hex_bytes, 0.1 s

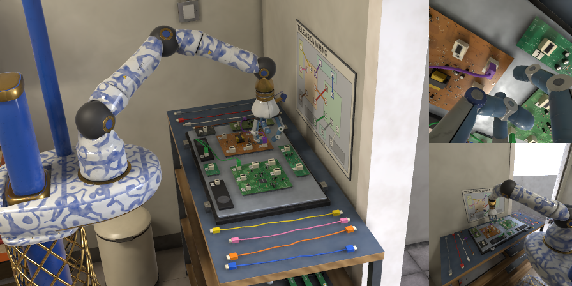R 110 975 1766, 0 100 3, 23 3 -97, 38, tips 0 28 102, 23 13 147, -23 13 147. Base. Camera 1053, -3 49 87, 100 6 0

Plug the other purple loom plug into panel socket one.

8067EE76682C80A72ABB2800800800800800800800800800800800800
